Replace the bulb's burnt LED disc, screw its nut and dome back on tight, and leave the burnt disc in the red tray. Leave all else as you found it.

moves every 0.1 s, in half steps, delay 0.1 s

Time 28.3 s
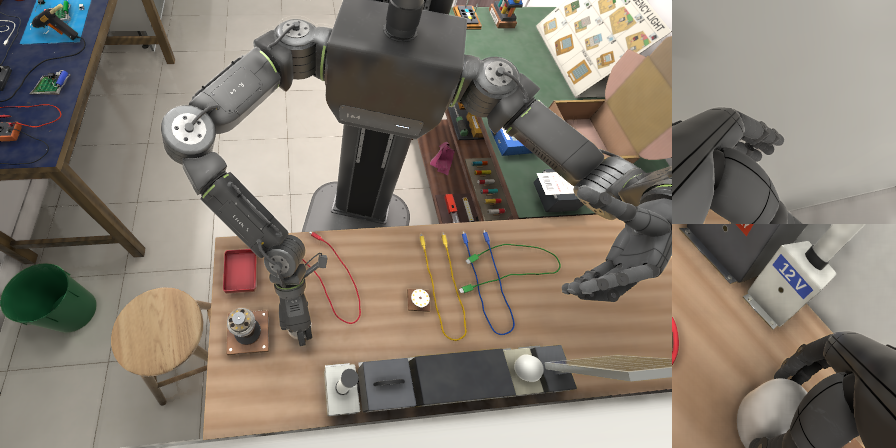C561 R493720302500600500523500403050t513509604i520569606m505572605r492535547l482536543e438642371 L571585292401490506509467594081t513510603i518411604m503411605r489410602l476412586e640643351

R499500502500508500500t500499500i500501500m500501500
R499498502500508500500t500499500i500502500m500502500
R499486502t500499500i500503500m500503500
R499472502500504500500t500498500i500503500m500503500
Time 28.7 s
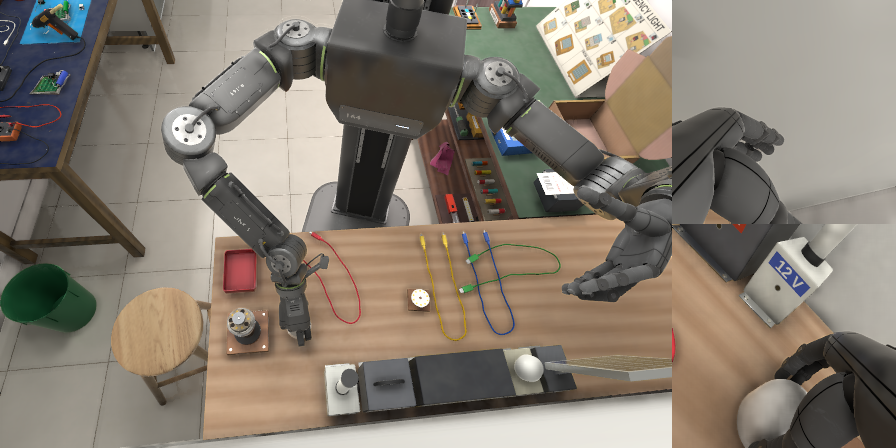C561 R493720302500600500519500402054t513506605i520571606m505574605r492535547l482536543e438642371 L571585292401490506509467594081t513510603i518411604m503411605r489410602l476412586e640643351

R499452502t500493500i500507500m500506500r500500501l500499503e496468501
R499438502500502500500m500504500r500499505e494458502
R494424502500510500500r500499504l501497504e493452504 Le500500500
R490412501500520500500l501499504e490452509
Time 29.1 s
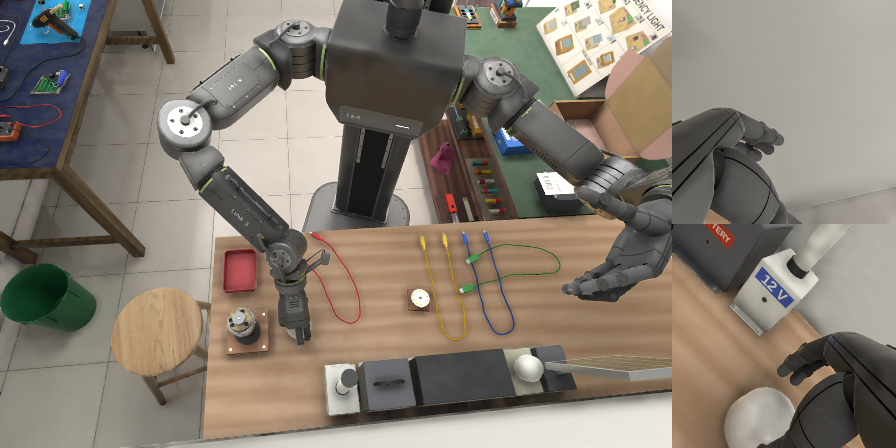C561 R493712302500600500517500401066t513500605i520578606m505579605r492534550l482534545e437638371 L571585292401490506509467594081t513510603i518411604m503411605r489410602l476412586e640643351

R484392501500530500500r500499504l500500503e493442510 Le494504495
R477376498500540500500t500502500i500499500m500497501r500500505l500500503e495432512
R460374497500546500500t500508500i500493500m500491501
R442386494502550499500t500511500i500489500m500488500
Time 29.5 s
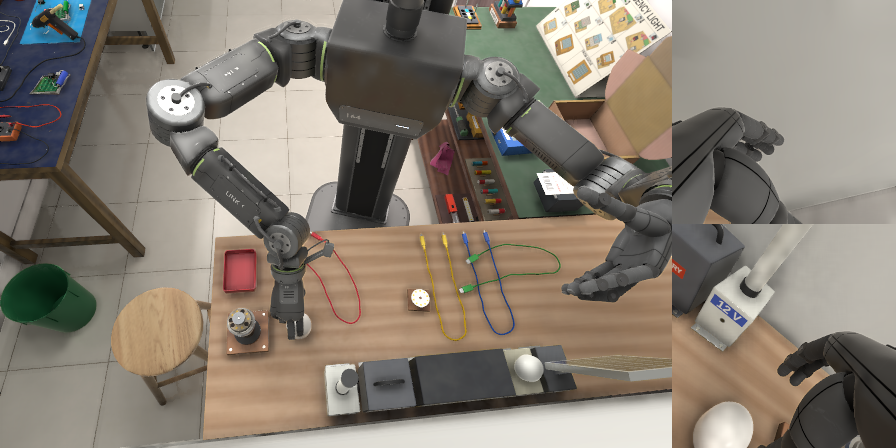C561 R490695301500600500500500400064t513501605i520577606m505577606r492534555l482533549e436629373 L571585292401490506509467594081t513510603i518411604m503411605r489410602l476412586e640643351

R419416492502552499500t500511500i500490500m501488500
R399446488500552500500t500510500i500490500m501495500
R383472486500552500500t500503500i500495500m500495500e479490523
R381490485500550500500t500503500i500496500e484496517
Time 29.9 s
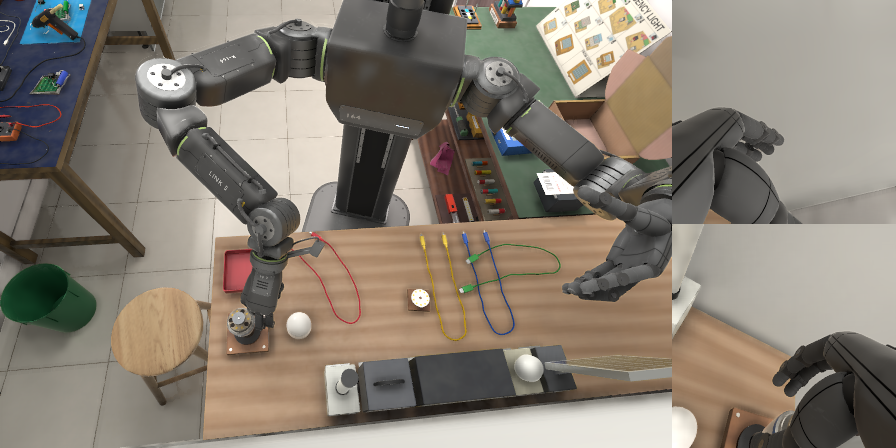C561 R478682300500600500472500404039t513514605i520564606m506565606r492534556l482533550e433622377 L571585292401490506509467594081t513510603i518411604m503411605r489410602l476412586e640643351

R405512488500544500500t500500499m500498499e492506507
R438530493501534502500t500506499i499496499m500497499r500500499l500500499
R470530498t500501500i500499500m500499500l501500500
R488518501499510502500t500504500i500498500m500497500l500500499
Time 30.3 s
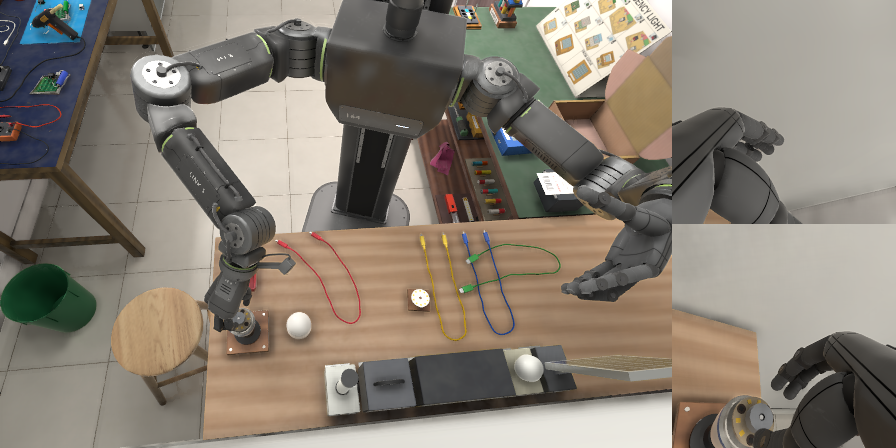C561 R463684297500600501451501413032t513517604i520560605m505561605r492534555l482533550e431622379 L571585292401490506509467594081t513510603i518411604m503411605r489410602l476412586e640643351

R497506503498504501500t500499500i500502500m500501500l500500501
Rm500501500
Rt500499500r500500501
hold
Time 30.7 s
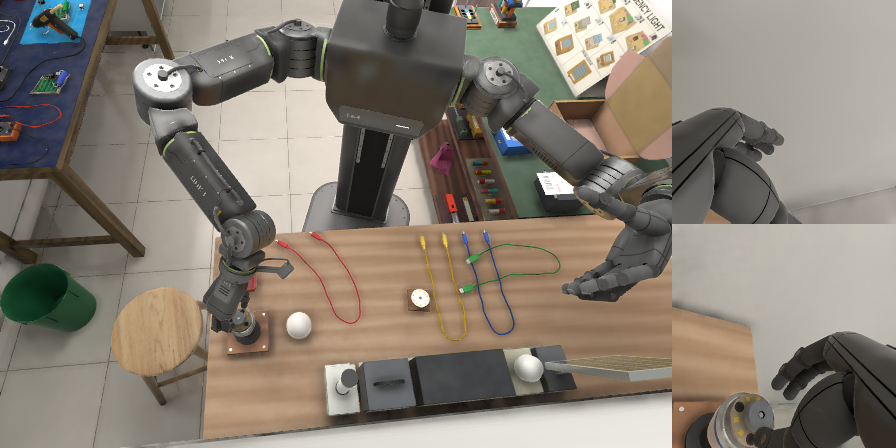C561 R462686297500600500448500414033t513517604i520562605m505562605r492534555l482533550e431624378 L571585292401490506509467594081t513510603i518411604m503411605r489410602l476412586e640643351

R500506500
R501516502
R501526502
R499532502
R499528502
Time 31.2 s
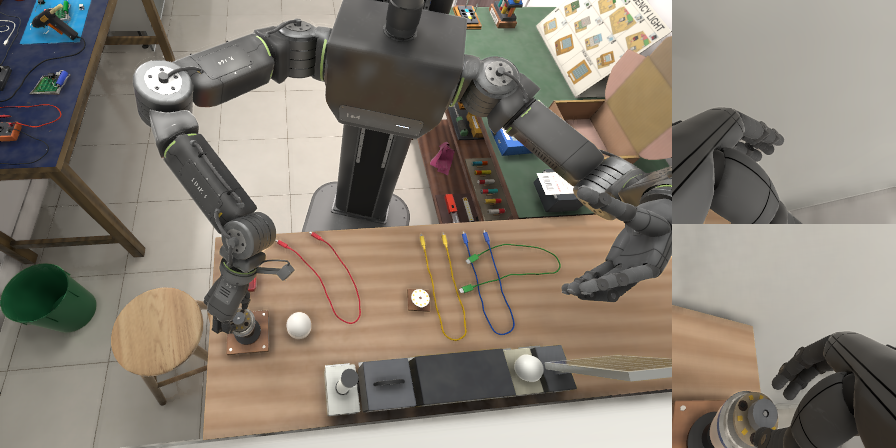C561 R463688297500600500448500414033t513517604i520562605m505562605r492534556l482533551e431625378 L571585292401490506509467594081t513510603i518411604m503411605r489410602l476412586e640643351

hold
hold
hold
Rt500505500i500495500m500495500
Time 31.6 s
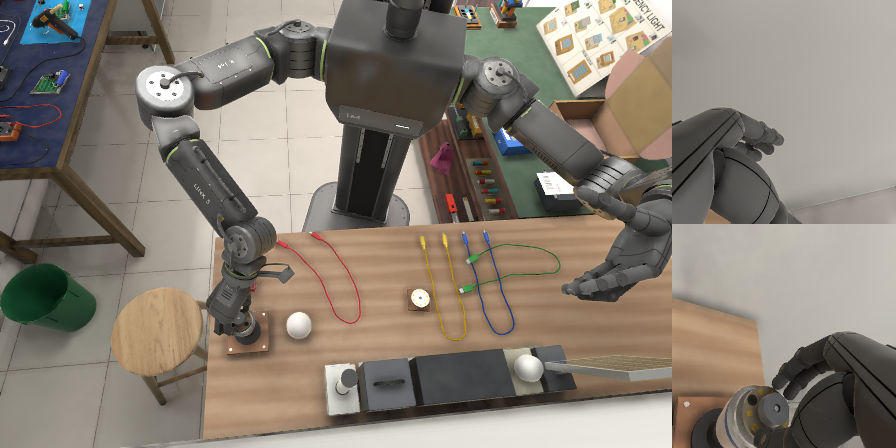C561 R462692297500600500448500414033t513517604i520562605m505562605r492534556l482533551e431627378 L571585292401490506509467594081t513510603i518411604m503411605r489410602l476412586e640643351

Rt500511500i500489500m500489500
Rt500504500i500498500m500499500r500500499l500500499
Rt501511497i499495498m500495498r500500498l500500498
Rt502518494i499493497m500493496r499500497
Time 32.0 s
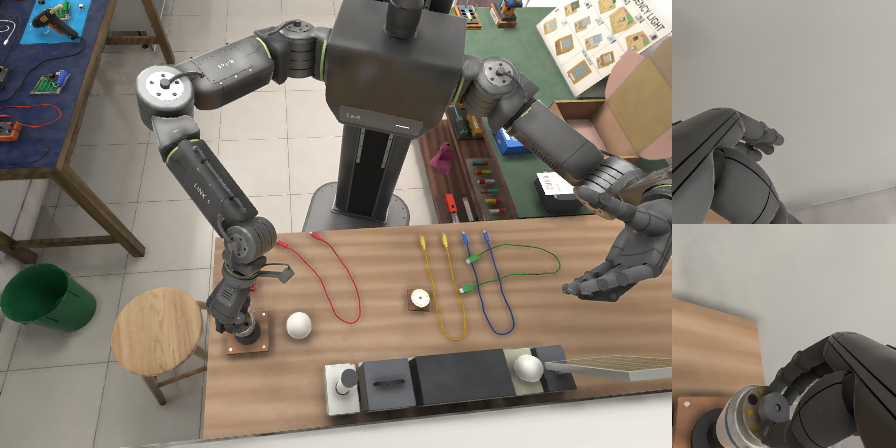C561 R463692297500600500448500414021t513522604i520556605m505556605r492534555l482533550e431627378 L571585292401490506509467594081t513510603i518411604m503411605r489410602l476412586e640643351

Rt502520494i499491498m499491497l501500498
Rt502520493i499491498r500500498l501500498
Rt502521492i499491497r500500498
Rt503522492i499489497m500491497r500500498l500500498
Rr500500498l500500498
Rr500500498
Rr500500498l500501498
R500500500500496500500
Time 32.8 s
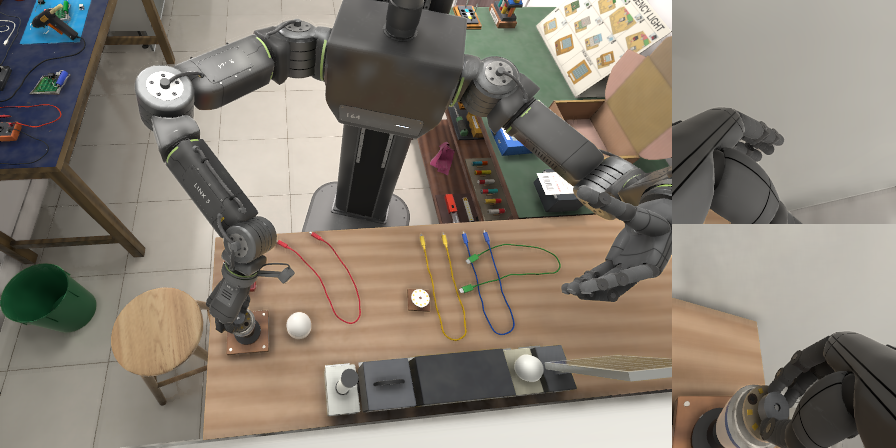C561 R462692297500600500448500414016t512525604i520554605m505553604r492534550l482533545e431627378 L571585292401490506509467594081t513510603i518411604m503411605r489410602l476412586e640643351

R500500500500470500500
R500500500500442500500r500501498l500501499
R501500502500418500500e470502534
R501500502500408500500
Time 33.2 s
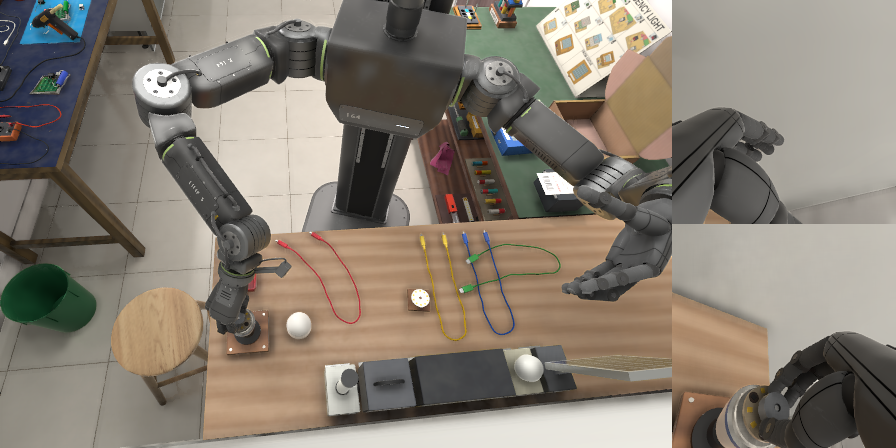C561 R462692297500600501470500405016t513525604i520554605m505553604r492535548l482535544e428627381 L571585293401490506509467594081t513510603i518411604m503411605r489410602l476412586e640643351

R501500502500404500500
R501500502499404498500i498489496r500501499l500500499
R501500502498404499500
R502500501498404499500
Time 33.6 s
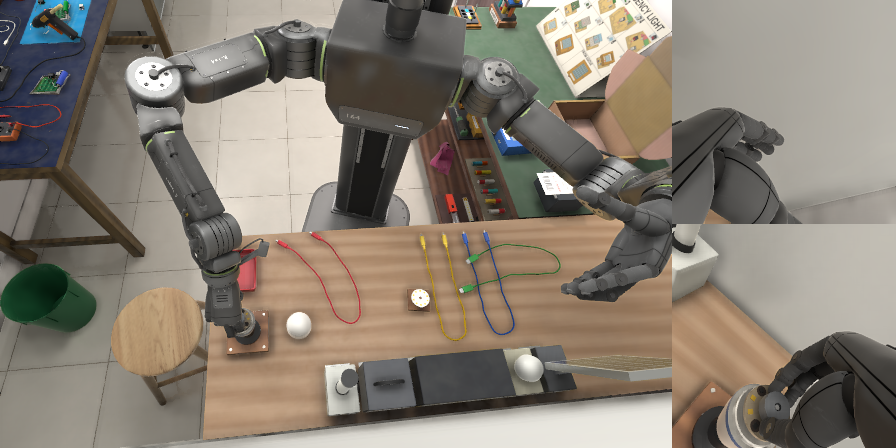C561 R462692297499600501522501403016t512525604i520554605m505553604r492536547l482535543e425629385 L571585292401490506509467594081t513510603i518411604m503411605r489410602l476412586e640643351

R502502501498404499500
R502502501499408498500
R503502503499432498500
hold
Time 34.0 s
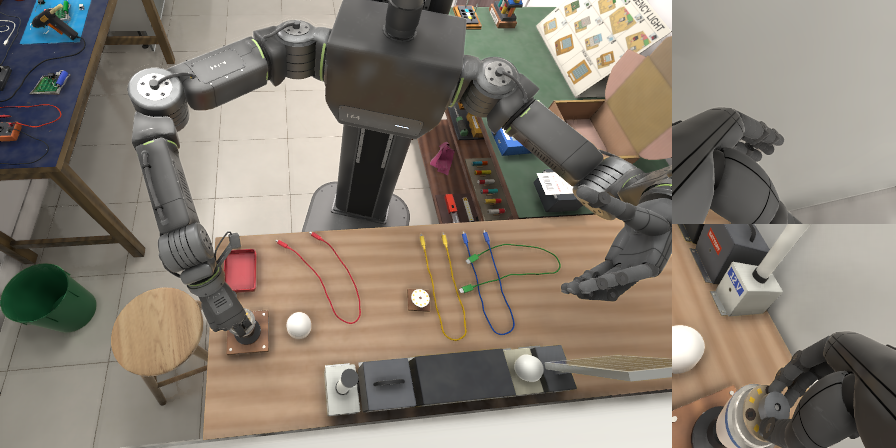C561 R462692297499600501562501422016t513525604i520554605m505553604r492536546l481535542e425634384 L571585293401490506509467594081t513510603i518411604m503411605r489410602l476412586e640643351

R503500503499484498500
hold
hold
hold
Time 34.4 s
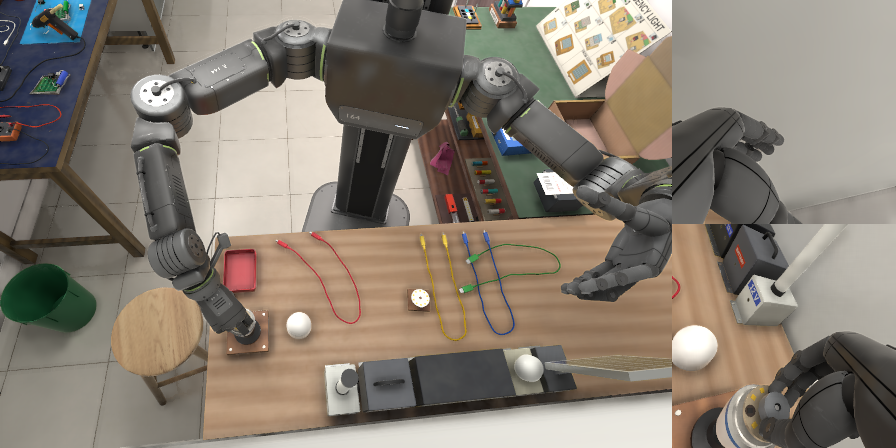C561 R462692297500600500570500429016t513525604i520554605m505553604r492536546l481535542e425637383 L571585292401490506509467594081t513510603i518411604m503411605r489410602l476412586e640643351

hold
R503502503500498500500t501512497i499494499m500496499
R503502503500494500500t501500500i500499500m500499500
R503500503500492500500t500499500i500501500m500501500
R503500503500492500500t500499500i500502500m500502500
R501500504500492500500t500499500i500502500m500503500
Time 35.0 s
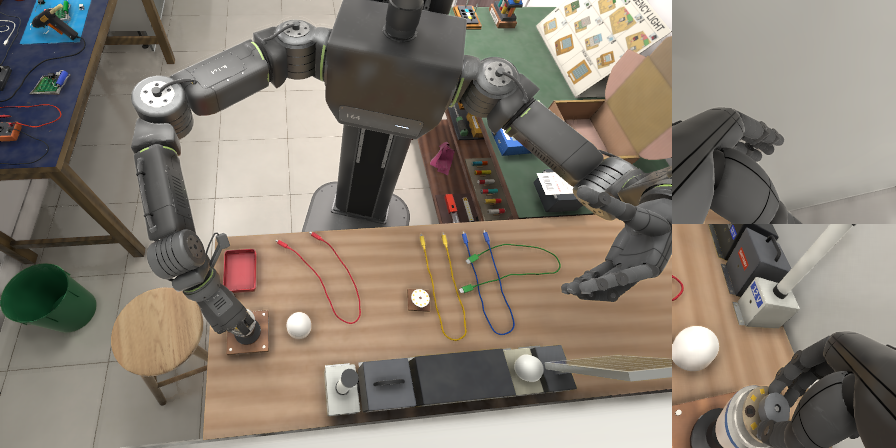C561 R463692297500600500573500431020t513522604i520555605m505554605r492536546l481535542e426637383 L571585292401490506509467594081t513510603i518411604m503411605r489410602l476412586e640643351

R502500499500494500500t500498500i500503500m500503500
R501500483500498500500t500494500i500505500m500507500r500499501l500499503e518498476
R502500464500504500500t500495500r500499505
R509498454500510500500r500499504l501499505
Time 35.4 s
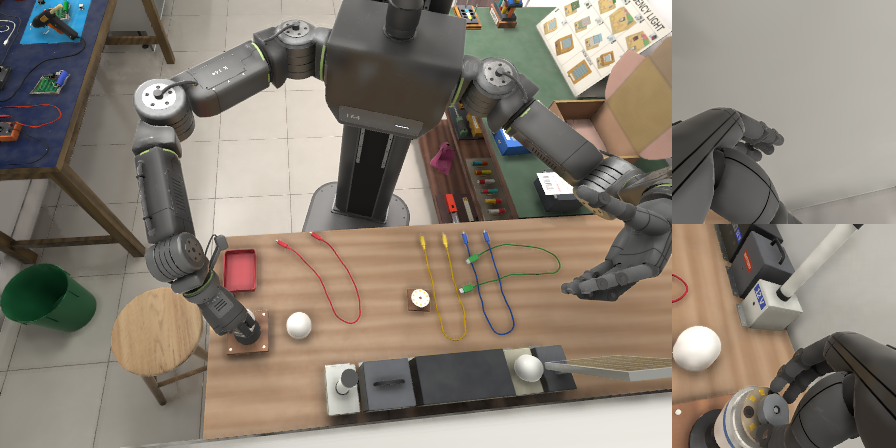C561 R463692296500600500574500433029t513518605i520560605m505560605r492535547l481534544e426638382 L571585293401490506509467594081t513510603i518411604m503411605r489410602l476412586e640643351

R519498457500512500500r500499506l501499502
R532498474500514500500l500500501
R539500491500514500500t500505499r500500504l500500501
R537498514500514500500t502506499l500500502
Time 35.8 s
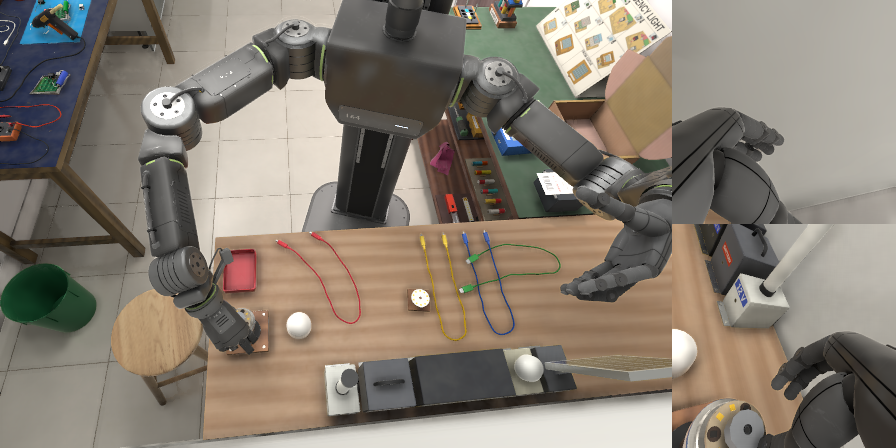C561 R466692289500600501569500428035t509514604i520561605m505562605r492534554l482533547e432637376 L570585292401490506509467594081t513510603i518411604m503411605r489410602l476412586e640643351

R530498531498514501500t505506500m501500501
R512498542500514500500t508503501l500500502
R492500544500514500500t508498501
R472500533500514500500t505494502
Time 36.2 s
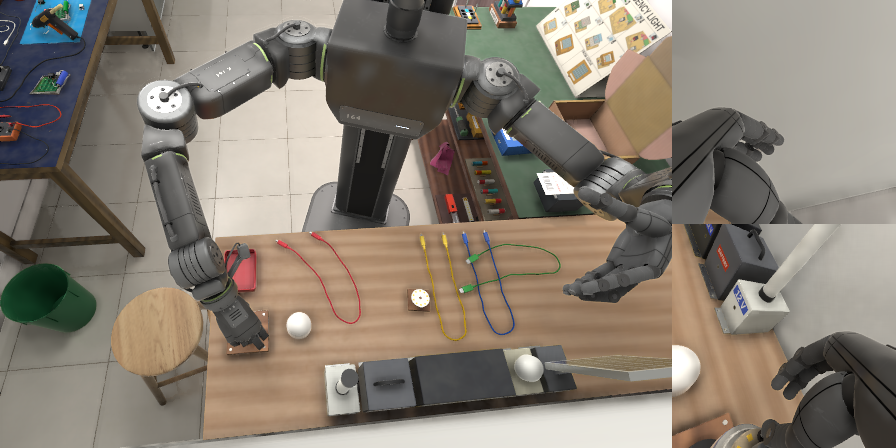C561 R470692294500600500564500423025t514524603i520561605m506562606r492534556l482533550e429634379 L571585293401490506509467594081t513510603i518411604m503411605r489410602l476412586e640643351

R457500519500514500500t502492501
R456500498500514500500t499492501
R461500480499512498500t496492501e506502492
R475500465500512500500t493495501
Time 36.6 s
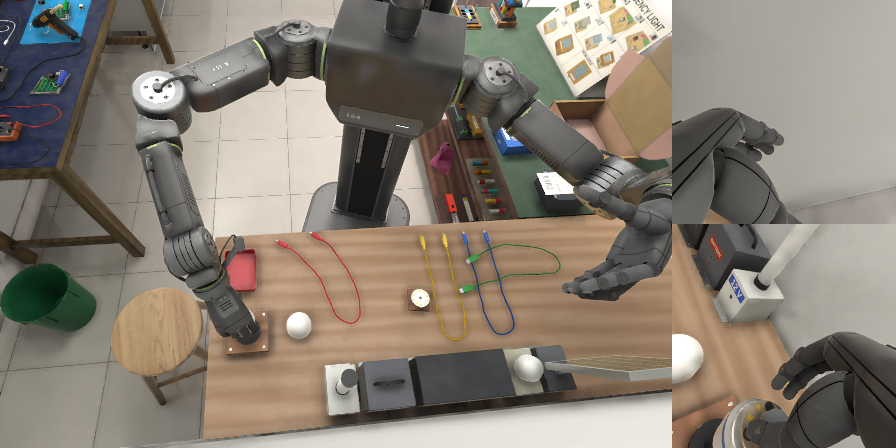C561 R465692295500600500559500419033t521516605i520561605m506562606r492534556l482533550e426634382 L571585293401490506509467594081t513510603i518411604m503411605r489410602l476412586e640643351

R492500459500512500500t492500500
R515500464500514500500t492504499
R531500477498514501500t494507499
R539498497498514501500t497508499
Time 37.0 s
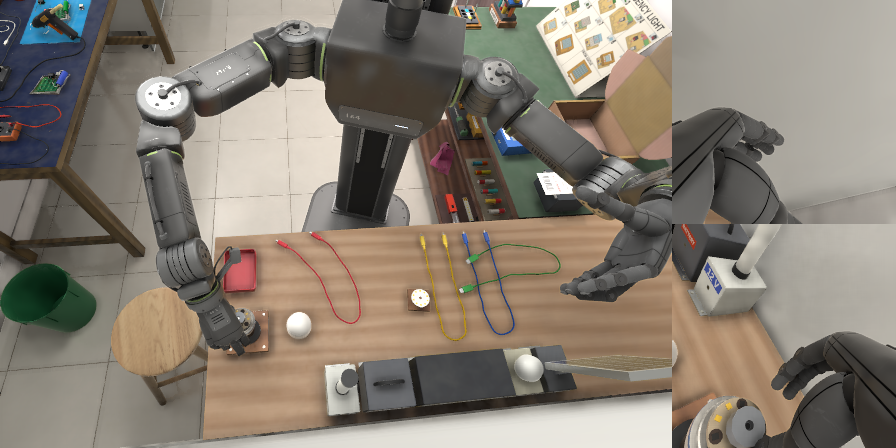C561 R463692289500600501553501415040t510510605i520561605m506562606r492534556l482533550e429634379 L570585292401490506509467594081t513510603i518411604m503411605r489410602l476412586e640643351

R538498516498512501500t501508500
R526498532500514500500t505506500
R510500543500514500500t508502501
R488500543500514500500t509497501e479478527
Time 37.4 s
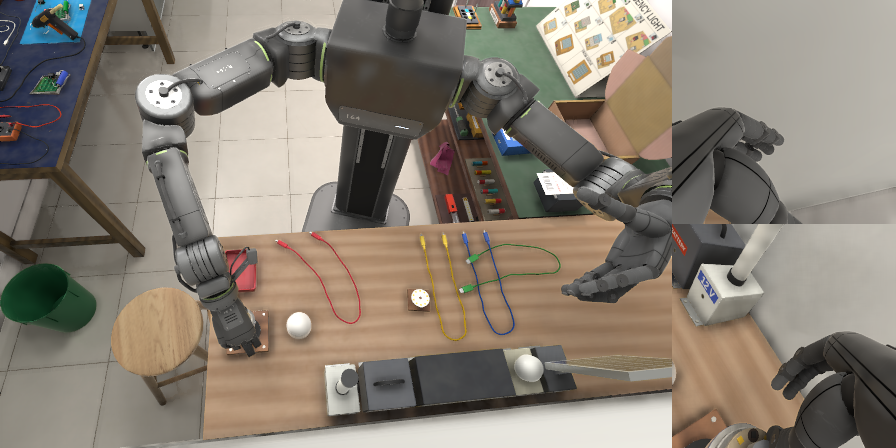C561 R468692290500600500547500412025t507524603i520561605m506562606r492534556l482533550e430631378 L571585292401490506509467594081t513510603i518411604m503411605r489410602l476412586e640643351

R469502536499514498500t507492502
R457502517499514498500t503489502
R453502497499514498500t499488502
R460500478500514500500t495490501
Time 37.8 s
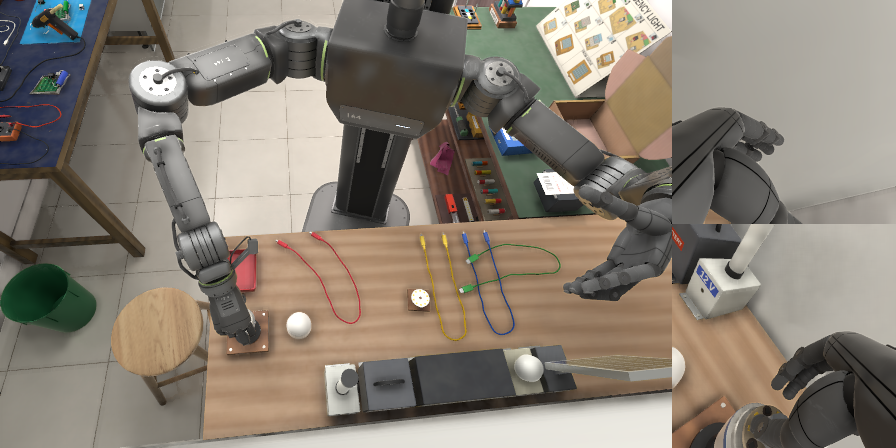C561 R465692295500600500540500408029t521520604i520561605m506562606r492534556l482533550e427628382 L571585293401490506509467594081t513510603i518411604m503411605r489410602l476412586e640643351

R473502466500514500500t493494500
R495502462500512500500t492501500
R517502466500512500500t492505499
R532500480500512500500t494509499
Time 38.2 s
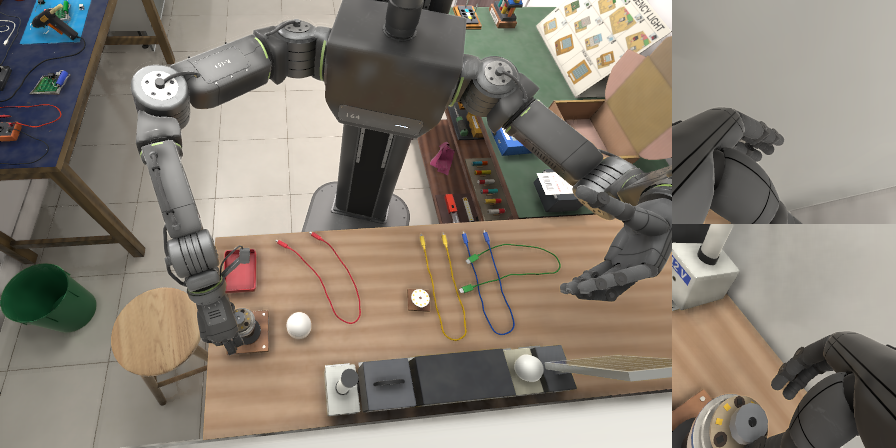C561 R461692289500600500532500405042t511507605i520561605m506562606r492534556l482533550e429629379 L570585292401490506509467594081t513510603i518411604m503411605r489410602l476412586e640643351

R539498497498514501500t498511499
R537498518498514501500t504511500
R528498533500514500500t509509501
R508500543500514500500t512502502e487480518
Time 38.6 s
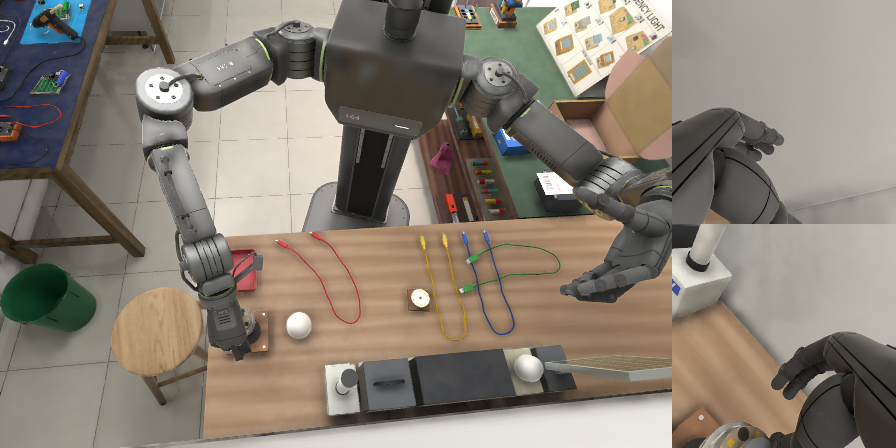C561 R466692289500600500526500404027t503523602i520561605m506562606r492534556l482533550e431628378 L570585292401490506509467594081t513510603i518411604m503411605r489410602l476412586e640643351

R488500545500514500500t511495502e482482524
R466502533500514500500t507490502
R455502517500514500500t502489502
R455502494500514500500t498489501
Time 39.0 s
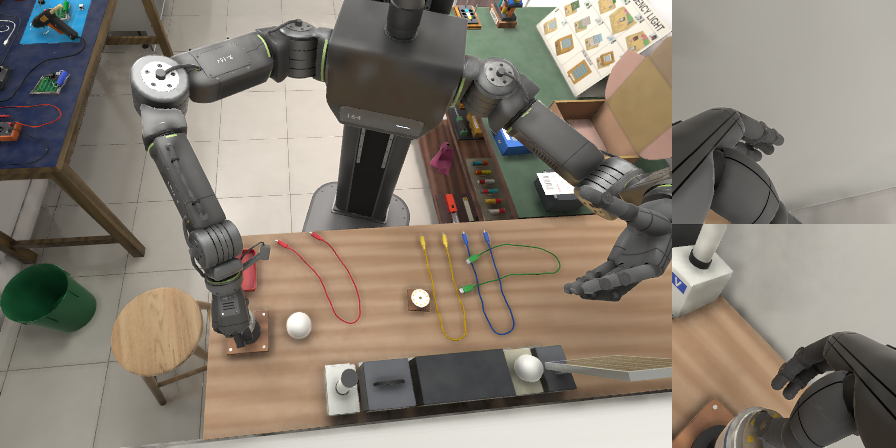C561 R465691294500600500519500402027t520522604i520561605m506562606r492534556l482533550e428624381 L571585293401490506509467594081t513510603i518411604m503411605r489410602l476412586e640643351

R462500478500514500500t494493501
R479502464500514500500t493499500
R501500460500514500500t495503500
R520500469500514500500t497505499
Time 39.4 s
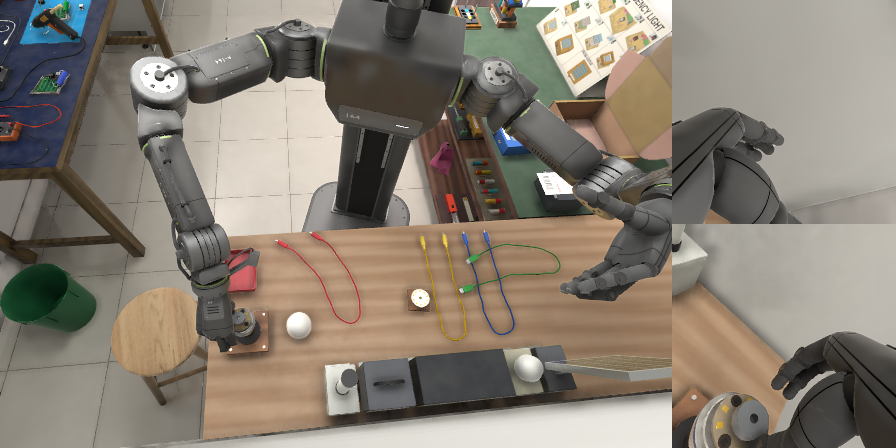C561 R459692291500600500511500401039t513510605i520561605m506562606r492534556l482533550e428625381 L570585292401490506509467594081t513510603i518411604m503411605r489410602l476412586e640643351

R535498484498514501500t500506500
R539498505498514501500t503505500
R536498523498514501500
R519498538500514500500t505498501e496484507
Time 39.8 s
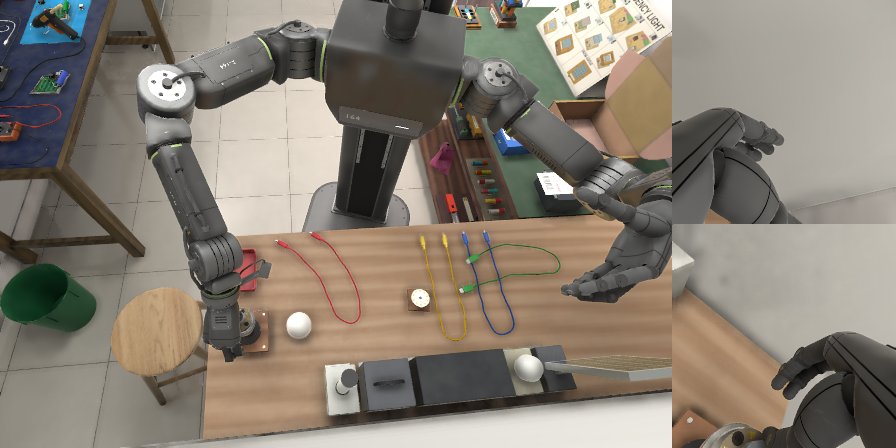C561 R465692288500600500503500400027t511522604i520561605m506562606r492534556l482533550e432624377 L571585292401490506509467594081t513510603i518411604m503411605r489410602l476412586e640643351

R501500546500512500500t503495501e486488517
R479500542500512500500t501494501e481490522
R465500529500512500500t499495500
R457500508499514498500
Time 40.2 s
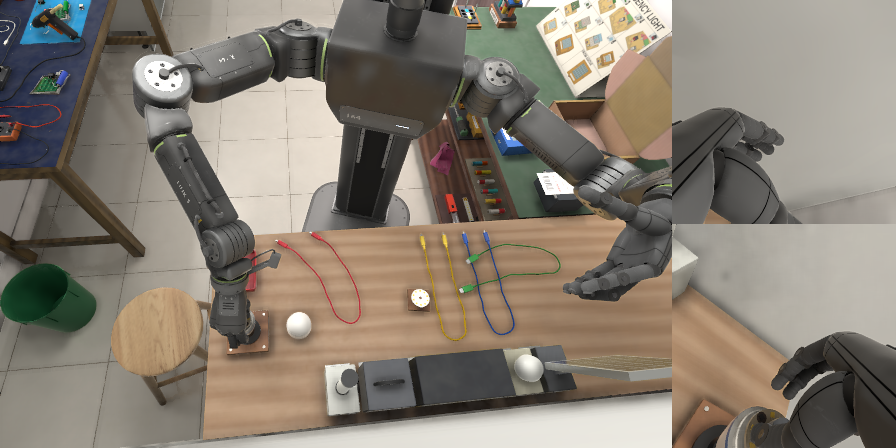C561 R465691294500600500497500400033t517516605i520561605m506562606r492534556l482533550e430622379 L571585293401490506509467594081t513510603i518411604m503411605r489410602l476412586e640643351

R458500491500514500500t496499499
R469500473500514500500t497502499
R486498465500512500500
R506498465500512500500t500504500
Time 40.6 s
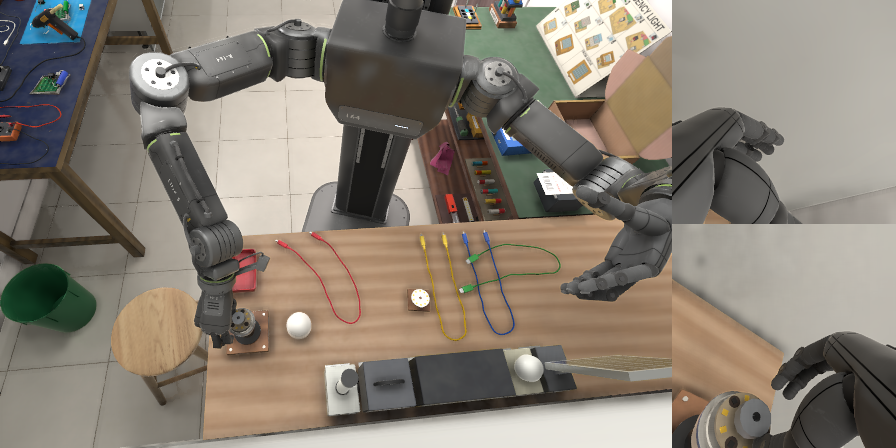C561 R458692292500600500489500401036t511513604i520561605m506562606r492534556l482533550e429623381 L570585292401490506509467594081t513510603i518411604m503411605r489410602l476412586e640643351

R523498472500512500500t501504500
R536498487498514501500
R541498505498514501500t505502501
R533498526500514500500t505498501e509484495
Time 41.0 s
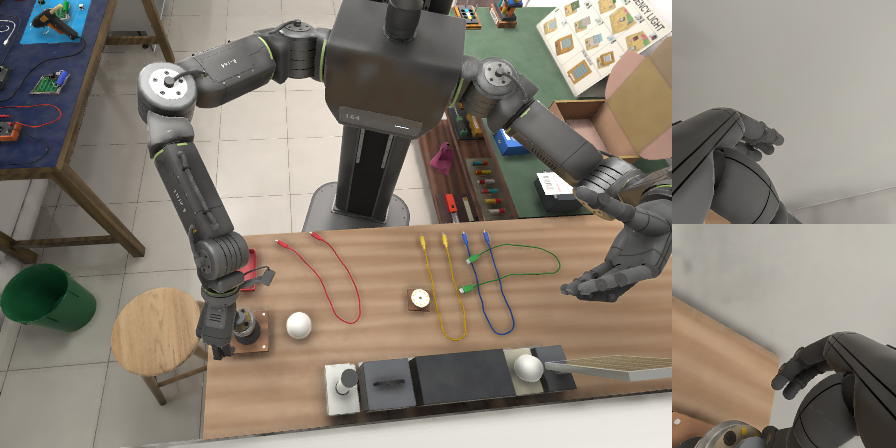C561 R461692288500600500483500402028t510521603i520561605m506562606r492534556l482533550e433623376 L570585292401490506509467594081t513510603i518411604m503411605r489410602l476412586e640643351

R520500540500514500500t504495501e497488505
R496498543500514500500t501495501e486488517
R481500541500512500500t499495501e481494520
R481498535500508500500
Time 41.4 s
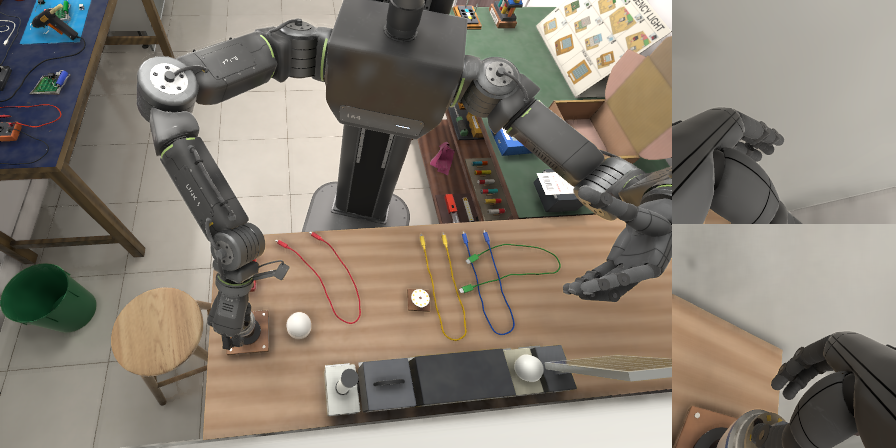C561 R464691293500600500475500403032t516517605i520561605m506562606r492534556l482533550e433621377 L571585293401490506509467594081t513510603i518411604m503411605r489410602l476412586e640643351

R489498528t497499500
hold
R501498510t498501499
Rt499502499
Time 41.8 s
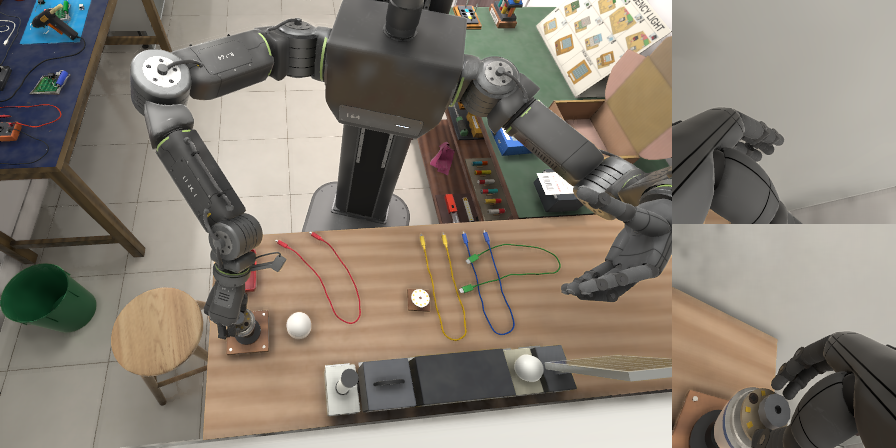C561 R462691297500600500472500404034t513515605i520561605m506562606r492534556l482533550e430620380 L571585292401490506509467594081t513510603i518411604m503411605r489410602l476412586e640643351

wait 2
Rt500502500i500498500m500496499
Rt500507500i500492500m500491499
Rt500504500i500496500m500499499
Rt500505499m500498499r500500499l501500499
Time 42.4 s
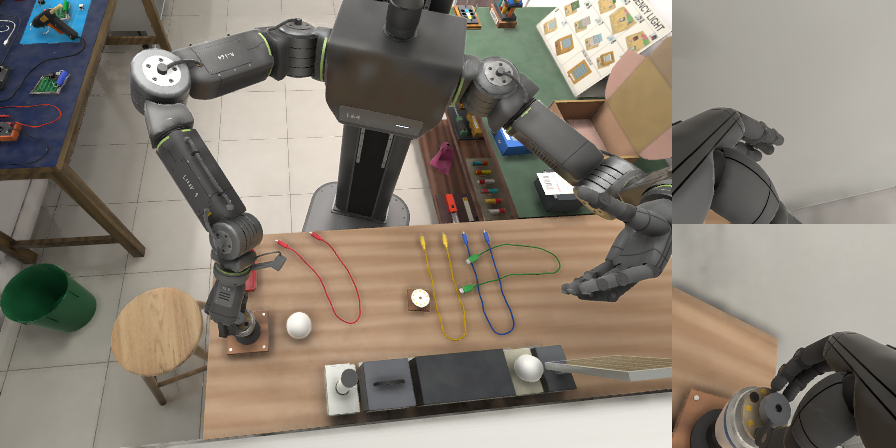C561 R462691297500600500472500404023t513521604i520557605m506556605r492534556l482533550e430620380 L571585292401490506509467594081t513510603i518411604m503411605r489410602l476412586e640643351

Rt500500501i500498500m500498500r499500500l501500500
Rt500498500i500495500
Rm500497501
Rt500499500i500499500m500496501
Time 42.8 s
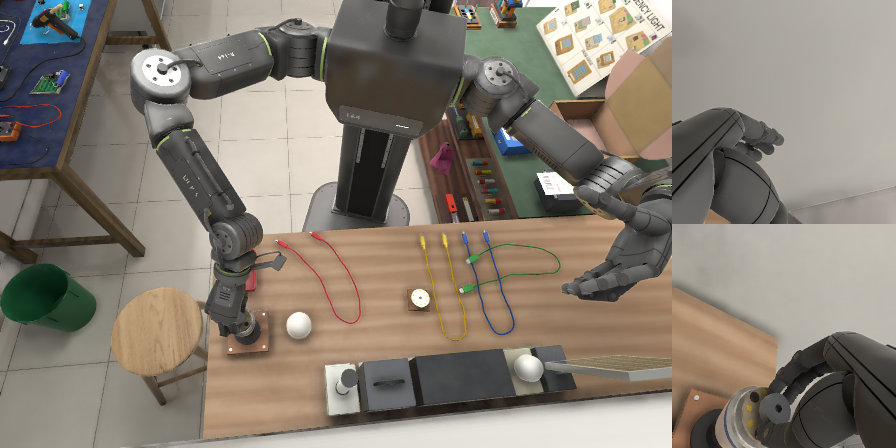C561 R463691297500600500472500404022t512521605i520555605m506555605r491534555l482533550e430620380 L571585292401490506509467594081t513510603i518411604m503411605r489410602l476412586e640643351

Rt500504500i499498500m499500500
Rt501509499i499496499m499498499r500500498l500500498
R499498504500494500500t501506499i499497499m500499499
R499498502500466500500t501506499i500495499m500497499r500500497l500500498
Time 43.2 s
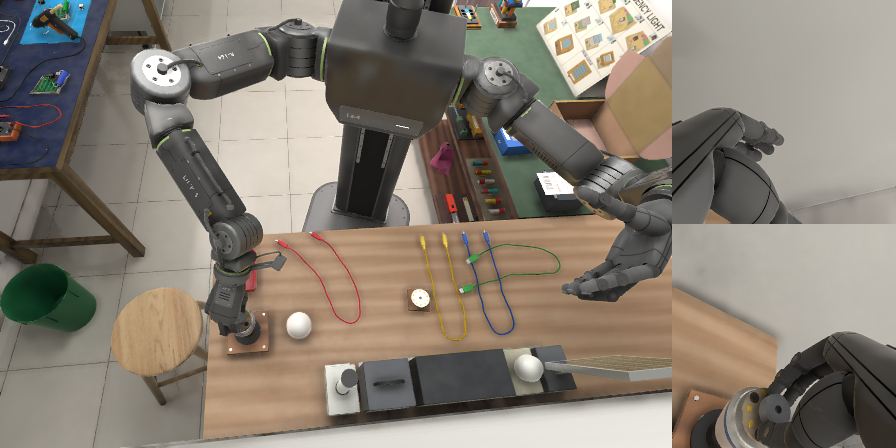C561 R463691297500600500472500404019t512522604i520554606m505554605r491534554l482533549e430620380 L571585292401490506509467594081t513510603i518411604m503411605r489410602l476412586e640643351

R499498502500432500500l500500498
R499498502500406500500r500500498
R499496502499396498500r500501498l500501498
R499492502498414499500t500507499i499494498
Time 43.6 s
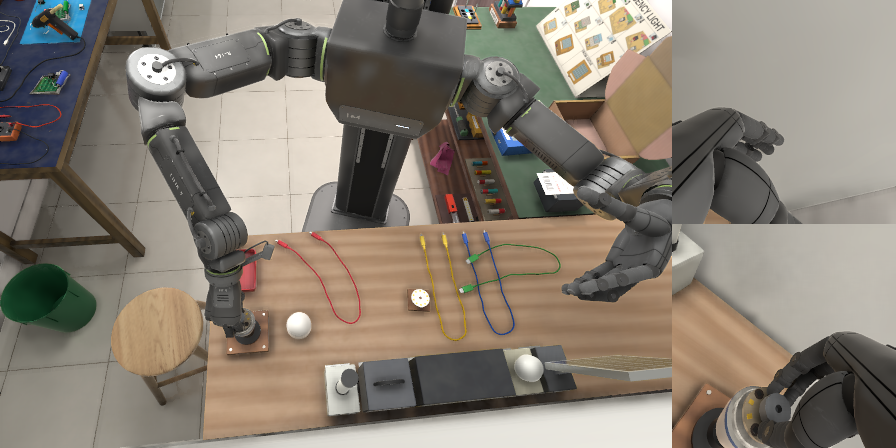C561 R463691297499600502508502400019t512523604i521554606m505554605r491534552l482533547e428622383 L571585292401490506509467594081t513510603i518411604m503411605r489410602l476412586e640643351

R499486502498438499500m500496499r500501498l501501498
R499480502498458499500t501507498r500501498
R499480502498466499500t502508498m500497499
R499480502499470498500r500501499
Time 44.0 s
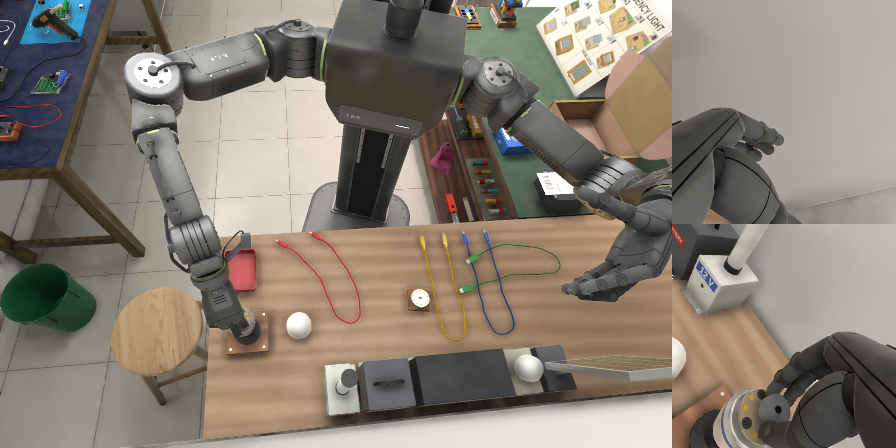C561 R463689297500600500544500410018t512522605i521553606m505553605r491535549l482535544e425627385 L571585292401490506509467594081t513510603i518411604m503411605r489410602l476412586e640643351

R499482504500472500500e501508498
R499486502500480500500
hold
hold
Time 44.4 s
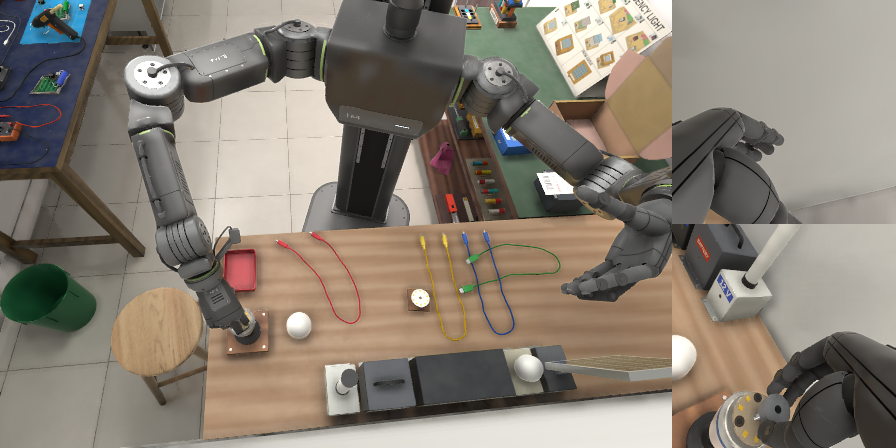C561 R462687297500600500555500416018t512522605i521553606m505553605r492536549l482535544e425628385 L571585292401490506509467594081t513510603i518411604m503411605r489410602l476412586e640643351

hold
hold
R509484518500506500500
R523472537500512500500
R543470569500520500500
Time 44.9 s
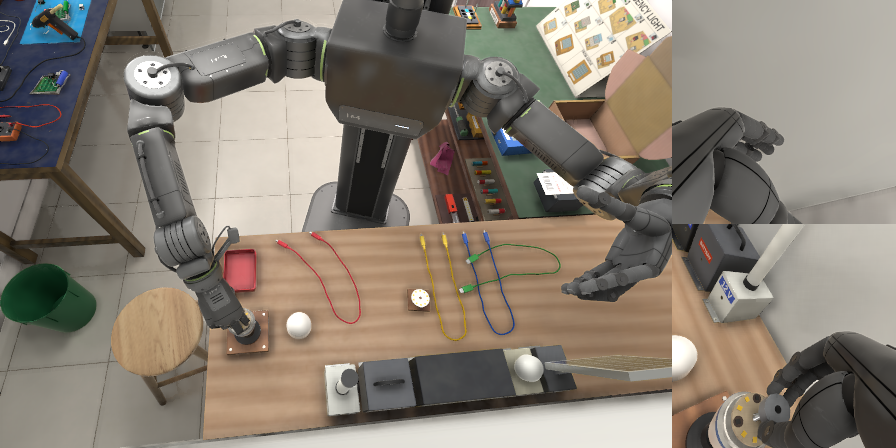C561 R463686298500600500555500417018t512522605i521553606m505553605r492536549l482535544e425627385 L571585292401490506509467594081t513510603i518411604m503411605r489410602l476412586e640643351

R561484597500526500500
R570506613500530500500e482460545
R571530615500534500500
R559568597499532498500
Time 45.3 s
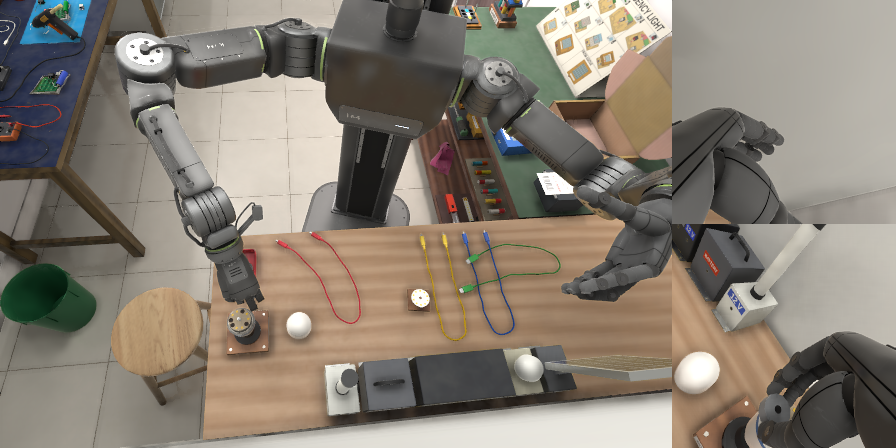C561 R472684312499600500542500409018t512522605i521553606m505553605r492536549l482535544e421620394 L571585293401490506509467594081t513510603i518411604m503411605r489410602l476412586e640643351

R546600572499532498500
R530626547501530498500
R519636530501528498500
R512630521499524498500e513578465
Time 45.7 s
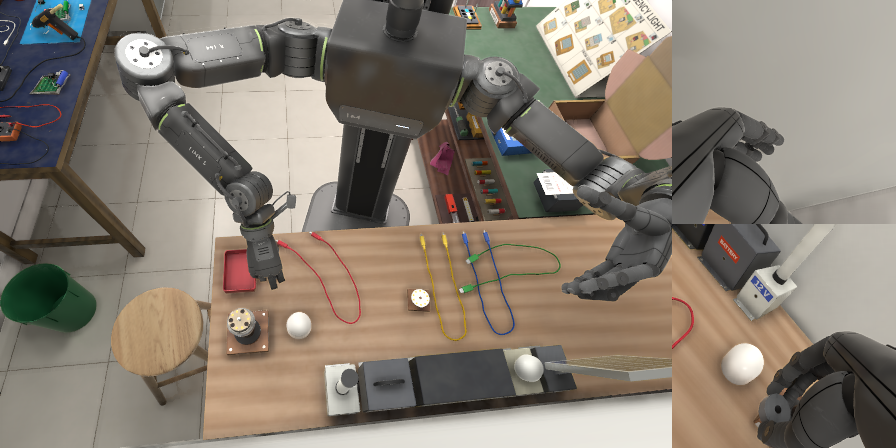C561 R479697323499600500527500404018t512522605i521553606m505553605r492536549l482535544e420625393 L571585293401490506509467594081t513510603i518411604m503411605r489410602l476412586e640643351

R509616516499522498500e514574471 Le500500500
R508588512498516501500
R505564509
R502542506498506501500
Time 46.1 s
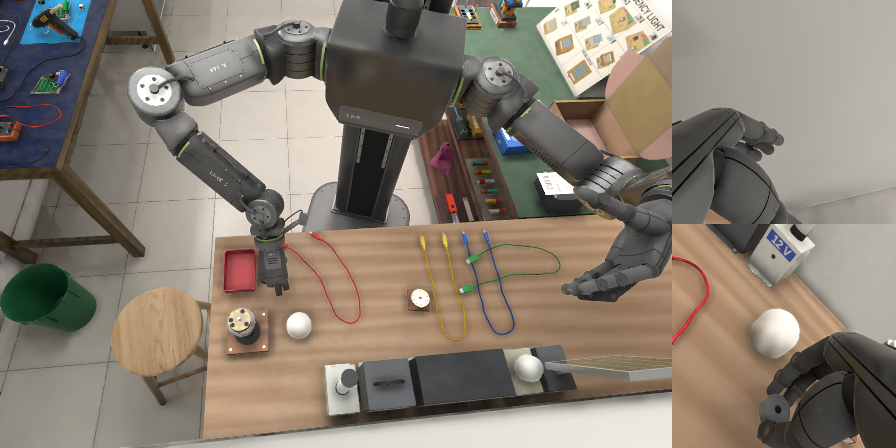C561 R481716326500600501515500401018t512522605i521553606m505553605r492536549l482535544e422637388 L571585292401490506509467594081t513510603i518411604m503411605r489410602l476412586e640643351

R501532504
R501520504
R501510504500500500500
hold
